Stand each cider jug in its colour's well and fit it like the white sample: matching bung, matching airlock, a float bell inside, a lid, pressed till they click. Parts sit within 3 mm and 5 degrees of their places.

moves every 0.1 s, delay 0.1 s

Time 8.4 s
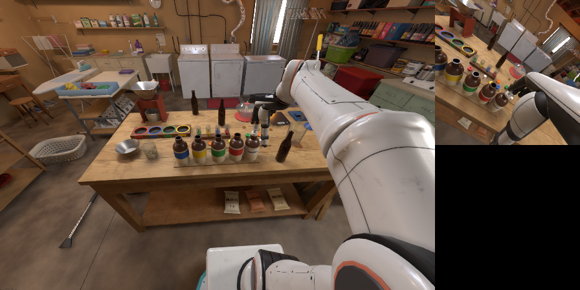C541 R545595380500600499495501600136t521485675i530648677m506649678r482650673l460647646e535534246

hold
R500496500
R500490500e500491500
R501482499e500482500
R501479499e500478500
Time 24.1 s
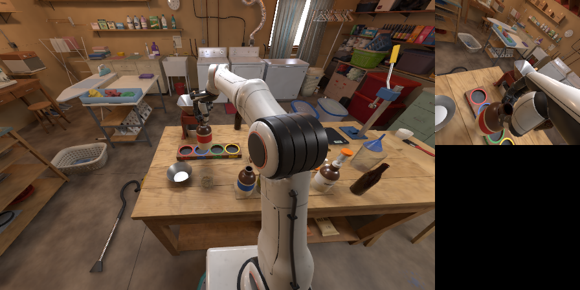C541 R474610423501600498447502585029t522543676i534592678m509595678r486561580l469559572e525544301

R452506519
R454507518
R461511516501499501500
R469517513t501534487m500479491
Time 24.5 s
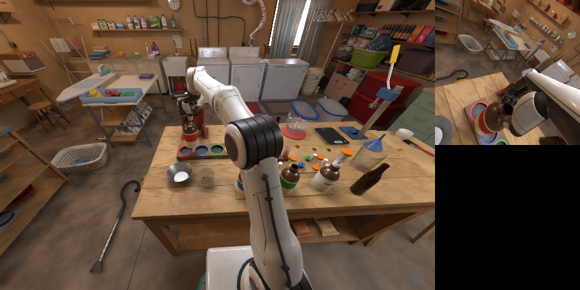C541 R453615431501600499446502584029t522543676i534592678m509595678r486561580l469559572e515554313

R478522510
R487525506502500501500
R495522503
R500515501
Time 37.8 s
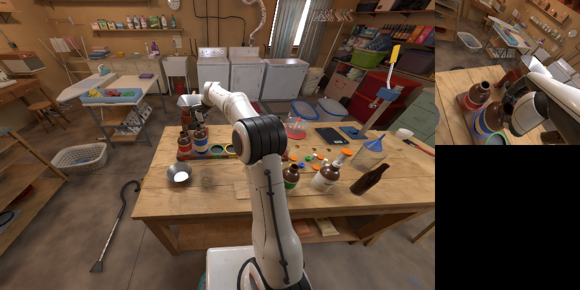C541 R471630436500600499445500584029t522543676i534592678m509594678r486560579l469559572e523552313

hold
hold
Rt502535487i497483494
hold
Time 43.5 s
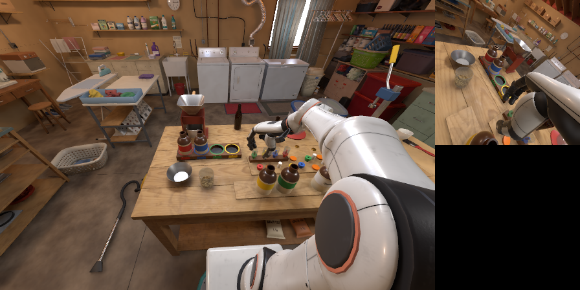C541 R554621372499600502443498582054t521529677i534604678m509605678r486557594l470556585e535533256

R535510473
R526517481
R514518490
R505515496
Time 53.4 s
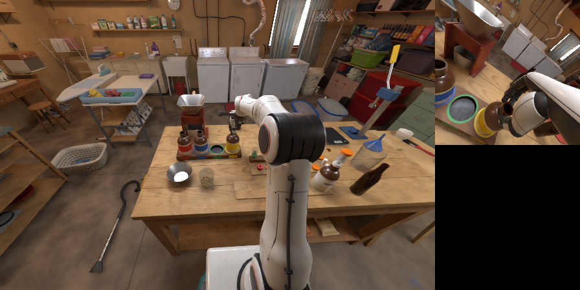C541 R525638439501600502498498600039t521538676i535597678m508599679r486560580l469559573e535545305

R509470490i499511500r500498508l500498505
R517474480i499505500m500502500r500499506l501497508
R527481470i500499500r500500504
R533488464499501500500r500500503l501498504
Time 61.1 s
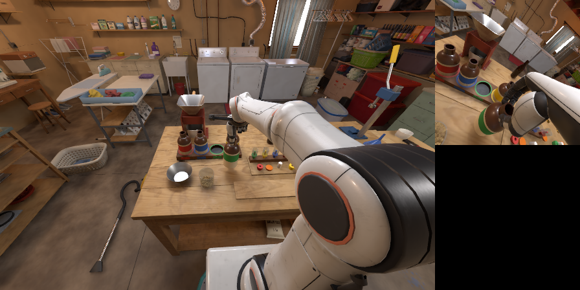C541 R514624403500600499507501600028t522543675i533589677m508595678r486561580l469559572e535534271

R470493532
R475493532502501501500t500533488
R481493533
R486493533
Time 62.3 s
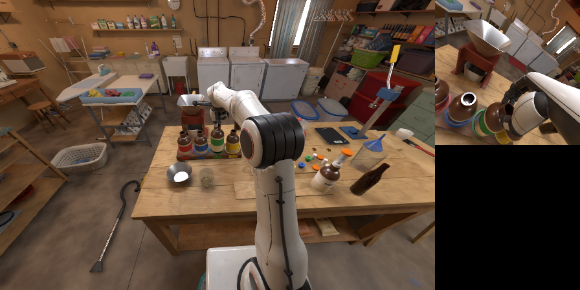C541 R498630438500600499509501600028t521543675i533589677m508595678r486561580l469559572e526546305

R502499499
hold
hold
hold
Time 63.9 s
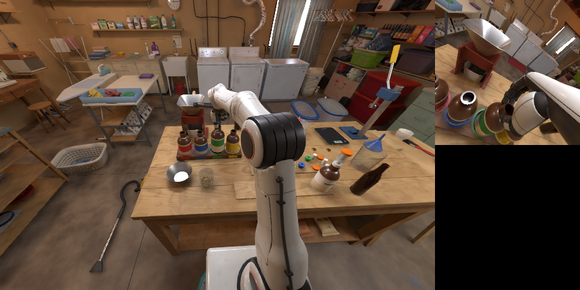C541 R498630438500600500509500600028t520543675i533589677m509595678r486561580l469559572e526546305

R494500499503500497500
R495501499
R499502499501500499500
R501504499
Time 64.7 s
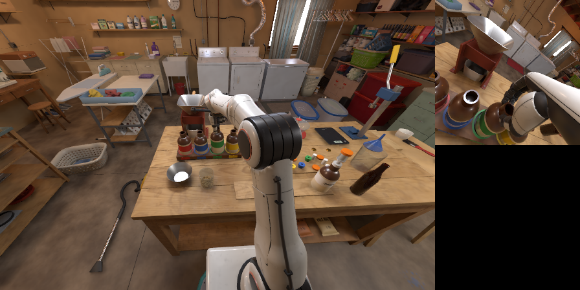C541 R496635439503600503508496600028t520543675i533589677m509595677r486561580l469559572e525547306

R502517497
R504519497t502532488m498477490
R505521497t505533487i498486495m498480493
hold
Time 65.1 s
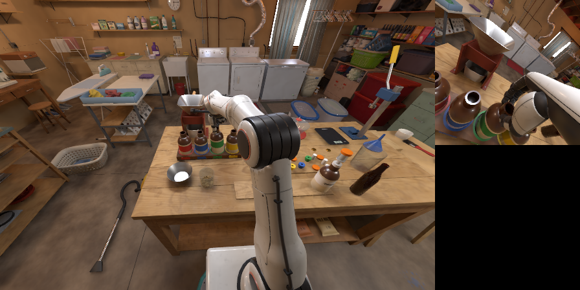C541 R496636440502600504508495600027t520544675i533589677m509595677r486561580l469559572e525547307

hold
hold
hold
R507513496
R506507496
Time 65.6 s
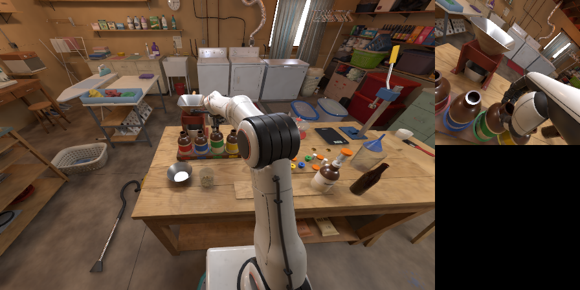C541 R496636440503600505507495600027t521544674i534589676m508596677r486561580l469559572e525547307

R506501496
R504496496
R503492497
R502488498
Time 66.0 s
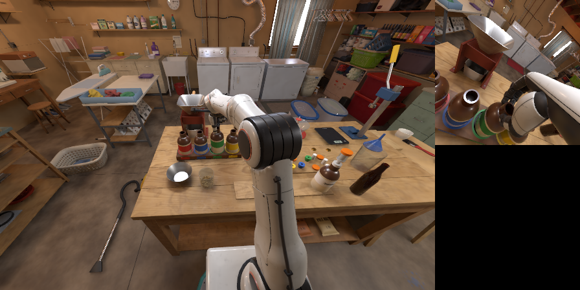C541 R497634438503600503508497600027t522543675i534589676m508595677r486561580l469559572e525546305

R501484498
R501484499
R501489499
hold
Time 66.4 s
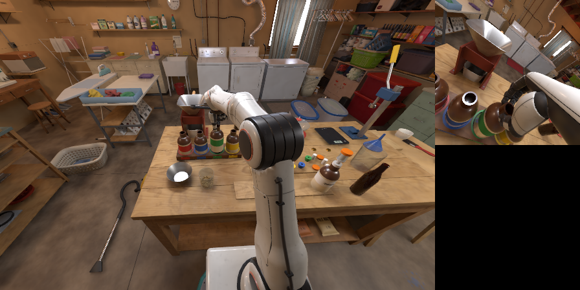C541 R497630438503600503509497600027t523543675i534589676m508595678r486561580l469559572e525546305

hold
hold
Rt501533488i497487496
R501498498501500500500
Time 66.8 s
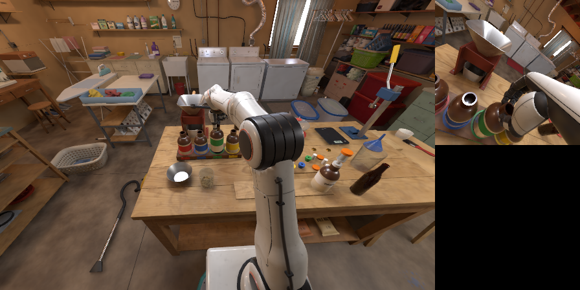C541 R497630438503600503509497600027t523543675i534589676m508595678r486561580l469559572e525546305

R500500498504500500500
R500502497504500500500
R500502498
R501504499501500500500
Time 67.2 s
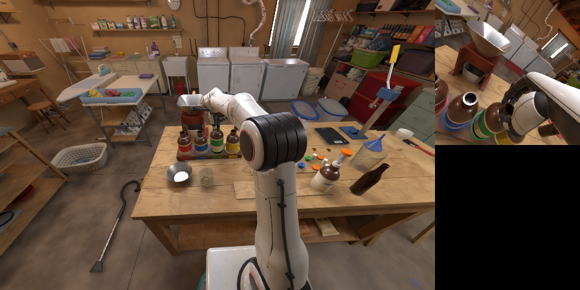C541 R496632438503600506509493599027t523544675i533589676m507595678r486561580l469559572e525545303

R501507499
R502509498
R501509499
R501509499
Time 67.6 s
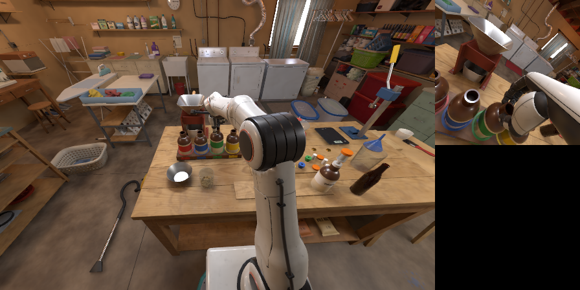C541 R496636438503600507509493599027t523544675i533589676m507595678r486561580l469559572e525545304

R501509499t500533488
R501507498
R501504499
R501502499
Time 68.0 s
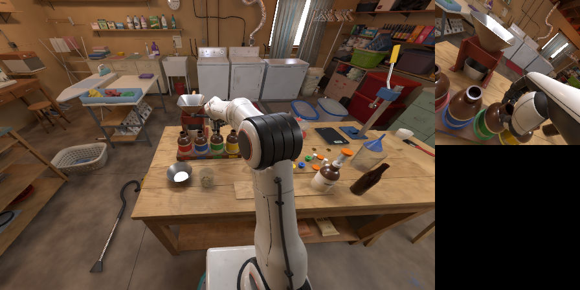C541 R496641438503600507508493599027t522544675i533589676m507595678r486561580l469559572e525546305

hold
hold
R501500498
R501502499
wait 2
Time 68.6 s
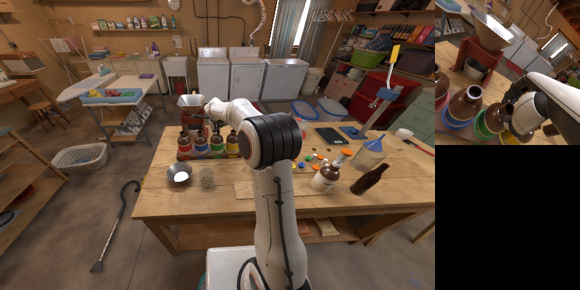C541 R496642439503600507509493599027t521544675i533589676m507595678r486561580l469559572e525546306

hold
R501502498t500517495i499493498m501490496
R501500498t500499500i500499500m500499500
R501499498i500501500m500501500
R501497498t500499500i500501500m500501500
R501496498t500499500i500502500m500502500
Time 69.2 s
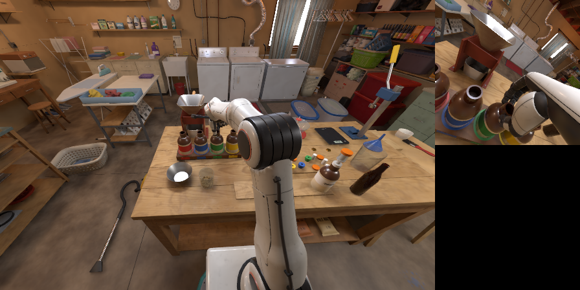C541 R496641438503600507509493599031t521542675i533591677m507598678r486561580l469559572e525546305

R501493498t500498500i500502500m500502500
R501481499500502500500t500489500i500510500m500508499r500497504l501498505
R503469498500504500500t500493501i500508501m501503500r500497505
R509464497500507500500t500493501i500508501m501503500r500496506l500499504
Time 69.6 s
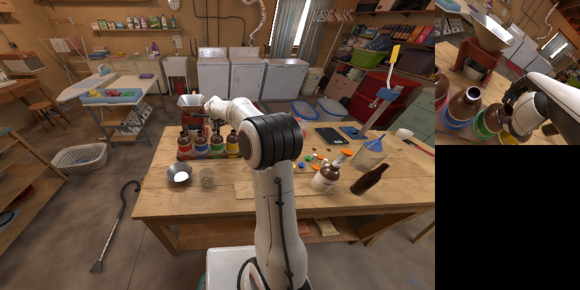C541 R497638438503600507510493599039t521538675i534596677m508601678r486560581l469558573e525546304

R518468494499512501500i500502501m501498500r500499507l501499506
R530478492499515501500r500499506l501499506
R540490489499516500500r500501505l501499506
R547501488499517500500r500500503l500500503
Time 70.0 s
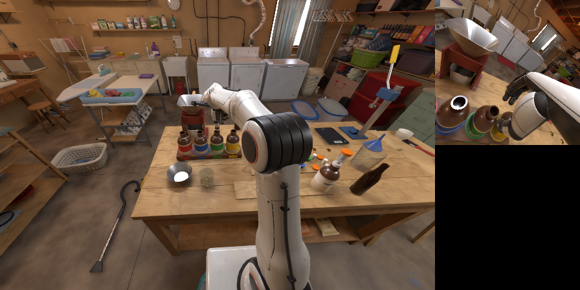C541 R504625436503600506526493596050t521531676i534603678m509603678r486557590l470556581e526543301

R550506487499518500500r500500503l500500502
R550509486499518500500
R551509486499519499500
R550509486498519499500
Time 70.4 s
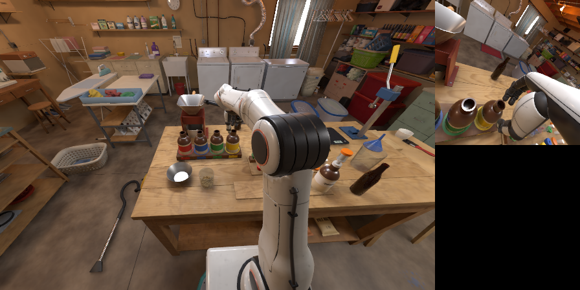C541 R527627431503600505553494585050t521531676i534602678m509602678r486557594l469556585e531541297

R550509486498519500500
R551510486499519500500
R551509486499519499500
R551509486499519499500
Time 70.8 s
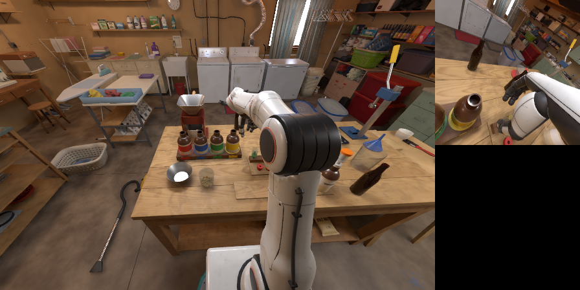C541 R548631425503600503574496567050t521531676i534602678m509602678r486557594l469556585e534541297

R551509486499518500500
R551510486499518500500
R551509486499519499500
R550509486499519499500
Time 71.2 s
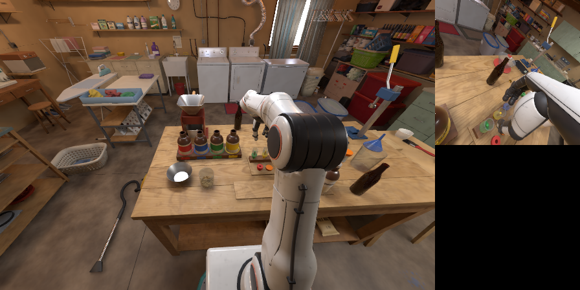C541 R570635420502600501590497544050t521531676i534602678m509602678r486557594l469556585e539542300

R550509486500519500500
R551510486500519500500
R550509486499518500500
R550509486499518500500
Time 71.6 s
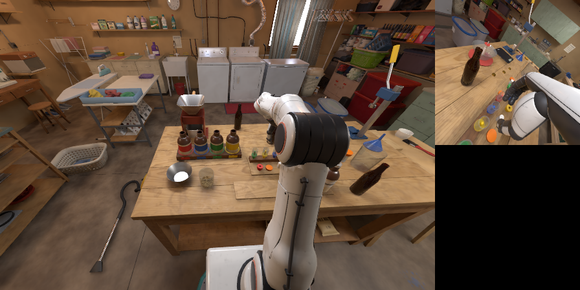C541 R591639414502600500598498517050t521531676i534602678m509602678r486557594l469556585e545545305

R549508486500518500500
R550509486500519499500
R549510487500519499500
R547515487500518500500
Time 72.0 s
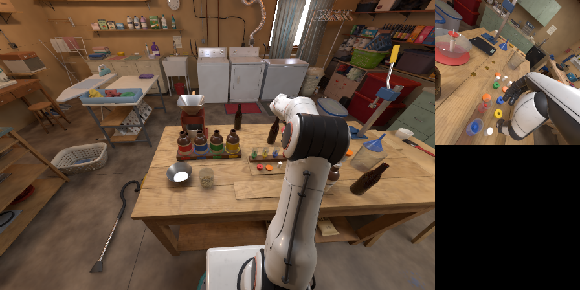C541 R613643409501600500599499489050t521531676i534602678m509602678r486557594l469556585e552551312

R544520488500518500500
R538529489500518500500
R530535491500517500500
R519537494500514499500
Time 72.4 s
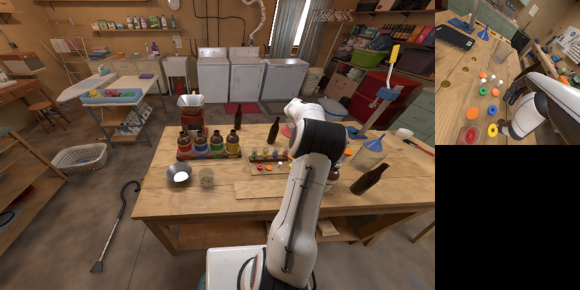C541 R628651405499600500594501466050t521531676i534602678m509602678r486557594l469556585e559558318

R510534497500511499500
R504525498500506499500
R501516498
R499507498
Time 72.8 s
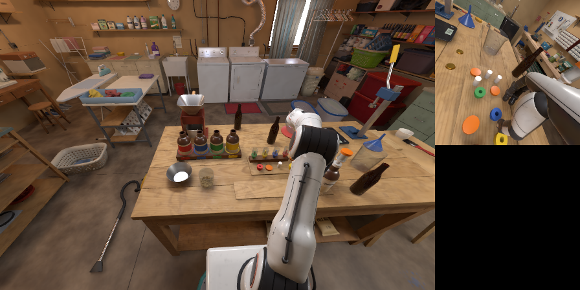C541 R635666403500600500587500451050t521531676i534602678m509602678r486557594l469556585e565567325

R499503499
hold
hold
hold
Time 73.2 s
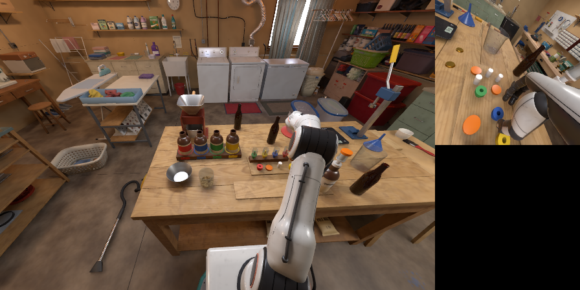C541 R635668403500600500587500451050t521531676i534602678m509602678r486557594l469556585e565567325

hold
R499499499
R498499499
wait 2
R499499499
hold
R499500500
R500505503
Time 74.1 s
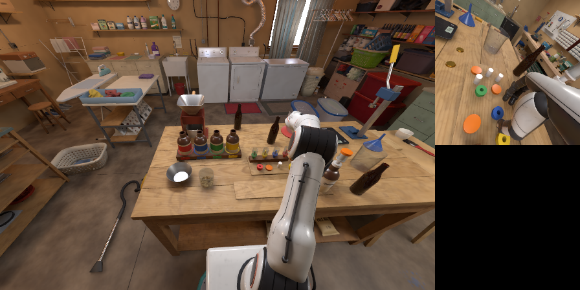C541 R634668403500600500587500451050t521531676i534602678m509602678r486557594l469556585e564567325

R500511505
R500516504
R500516501t500502500i500496500m500497500
R500511499t500507500i500491500m500492500
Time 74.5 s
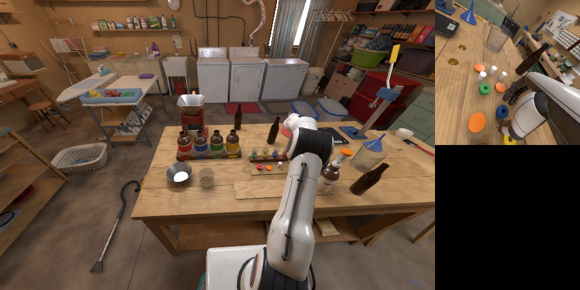C541 R634675405500600500587500451049t521531676i534601678m509602678r486557594l469556585e565571328

R500504499t500511500i500487500m500488500
R499500499t500510501i500492500m500488500
Rt500508501i500493500m500495500
Rt501505498i499496498m500497498r500500499l501500499
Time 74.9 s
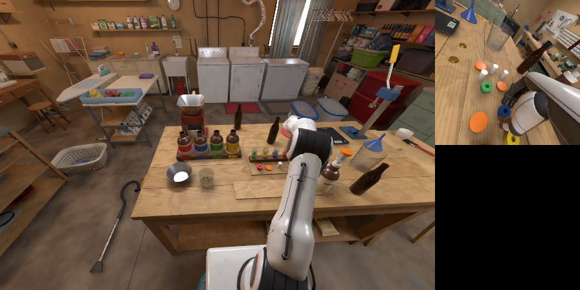C541 R634676405500600500587500451031t521539678i534590679m509592679r486557594l469556585e565572328

Rt502521493i498489496m500490495r500500496l501500497
Rt503533487i497484494m499484492l501500496
Rt503535487i498483495m499484493r500500496l501501496
R500497499t503537486i497482494m499483492r500500496l501501496
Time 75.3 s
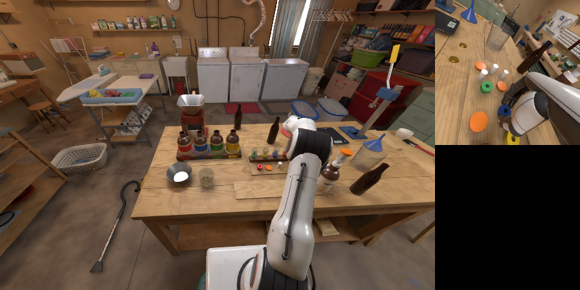C541 R634676405500600500587500451027t522541676i534589678m508591677r486557590l470556581e565572328

R499486499500498500500i497482494r500500496
R497473499500496500500t502529490i497486495m500485494r500501496l500501497
R492459500500493500500t502526491i498488496m500487495r500501496l500501497
R486453501500490500500t502530489i498486495m500485494r500501496l500501497
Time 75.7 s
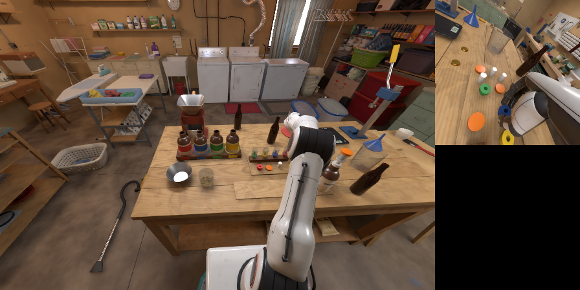C541 R633666405500600500590500456027t522541676i534588678m508591677r486558585l470558576e563566324

R479453503500489500500t503534487i497484494m500483493r499501496l500501497
R472460504500490500500t503536486i497483494m500482492l500501497
R466467505500491500500r499502498
R460472507500490500500l500501499
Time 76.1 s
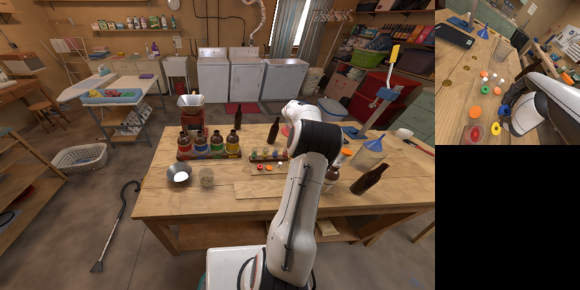C541 R622649407500600501596500471026t522542676i534588677m509591677r486559581l469559573e556556317

R455478508500489500500r500502499
R450482508500489501500
R448486509499489501500t502533488i497485495m499483493r500502499
R447488509499489501500t502534488
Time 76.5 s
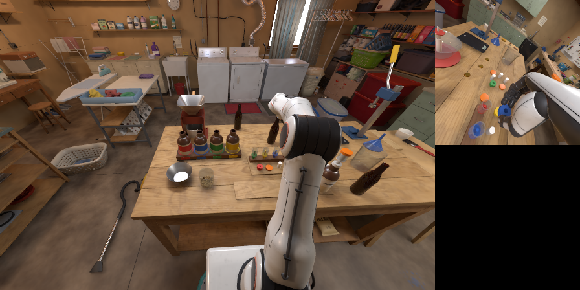C541 R601641411500600500599500487026t522542676i534588677m509591677r486561580l469560572e547550312

R447490509500489501500t503536486i497483494m499482492
R446489509500488501500
R446490509500488501500t502532488i497485495m500484493
R447490510500489501500t501528491i497487496m500486495
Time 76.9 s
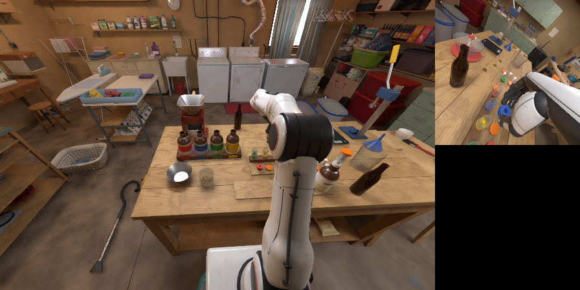C541 R578636416501600500600499505026t522542676i534588677m508591677r486561579l469560572e540547308

R447490510500489501500t501527491i497488496l500500499
R447490510500489501500t502528491i498487496
R447489509501488501500t502532488i498485495m500483493
R447489509501488501500t503536486i497483494m500482492l501500500
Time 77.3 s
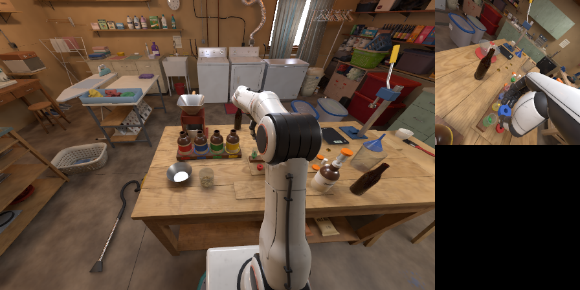C541 R555632420501600500598499521027t521542676i534588678m508592678r486562579l468560572e533546307

R447489509500489501500
R448490510500489501500
R448490510500488501500
R448490509500488501500
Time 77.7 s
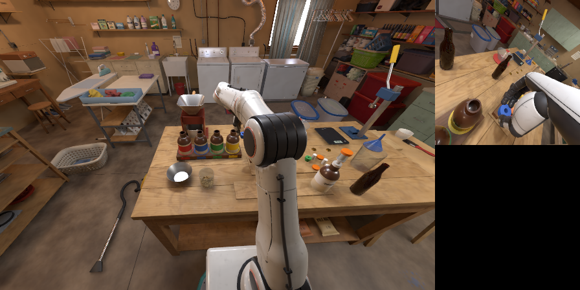C541 R531628425501600500592499538026t522542676i534588678m509592678r486562579l469560572e526547308

R448490509500489502500t502533488i497485495m499483493
R448490509501489502500i497484495m499482493
R448490510501488501500t503535487i497483494m499481492
R448489510500488501500
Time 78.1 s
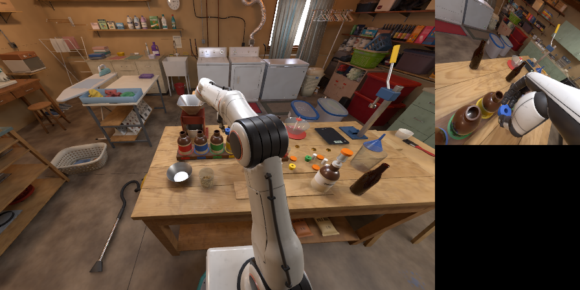C541 R508624429501600500585499553026t521542676i534588678m508591678r486562579l469560572e519550310

R449490510500489501500
R448490510501489501500
R448491509501488501500
R450493509501488501500
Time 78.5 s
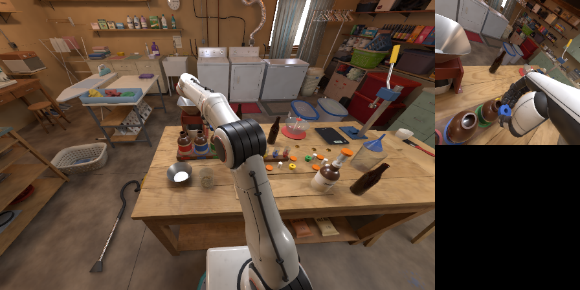C541 R488621433501600500576499565026t522542676i534588678m508591678r486562579l469560572e513555313

R458502508501491502500
R470512506500494502500
R485515503500496501500
R497512501
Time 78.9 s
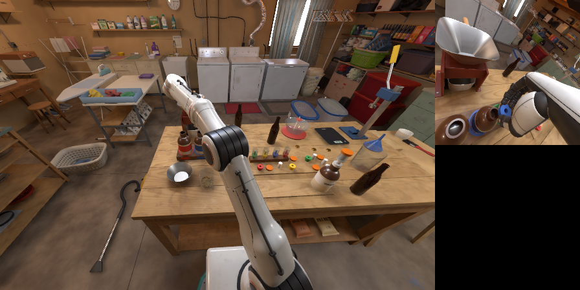C541 R471623436501600499567500574026t522542676i534588678m508591678r486562579l469560572e505563318

R502507499
R502503499
Rt501529490i498486496m501484494
Rt500524493i498489497m501487495
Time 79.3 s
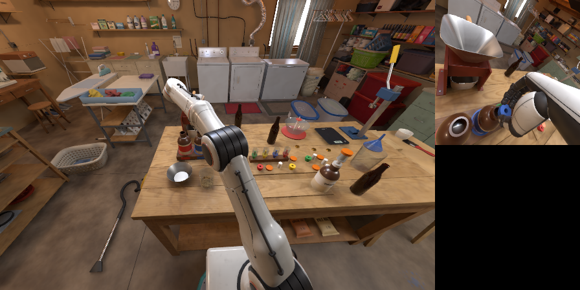C541 R471626436500600500567500575026t522542676i534588678m508591678r486562579l469560572e504563318

R502500499
Rt501524492
R502499500
R501501503500500501500
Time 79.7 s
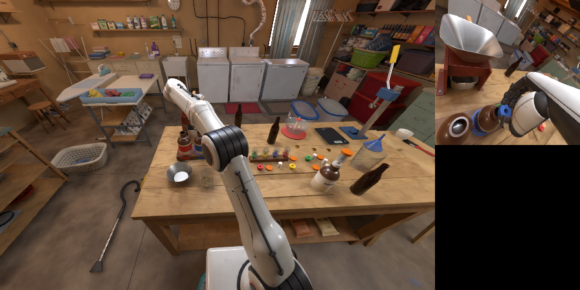C541 R471627437500600500567500575027t520541676i534588678m509592678r486562579l469560572e505563318

R501504505499500502500
R501506504
R502505501
R501506499500500500500
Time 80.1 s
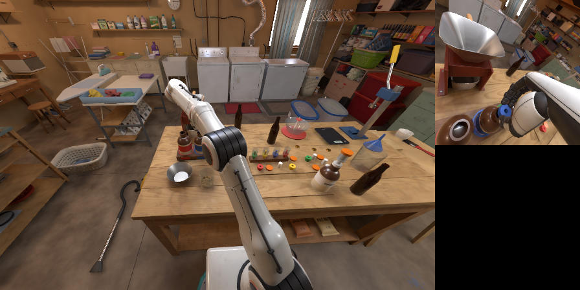C541 R471629438499600498567502575027t520541676i534588678m509592678r486562579l469560572e504565320

R501508499
R501511499
R502510499
R501509499t503525492
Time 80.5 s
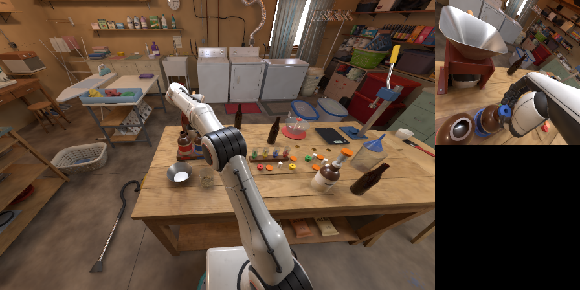C541 R471634438499600498567502575027t520541676i534588678m509592678r486562579l469560572e504565320

R501509498
R501512498t504529490i498488496m499485494
R500515498t504533488i497486495m499483493
R500517498t505536487i497483494m499482493
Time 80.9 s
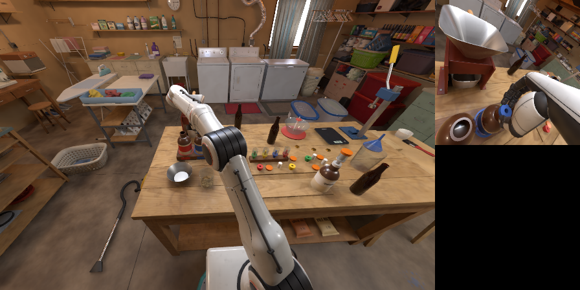C541 R470635439499600499566501575027t521541675i534587677m508591677r486562579l469560572e504565321

R500518497
hold
hold
R501515497
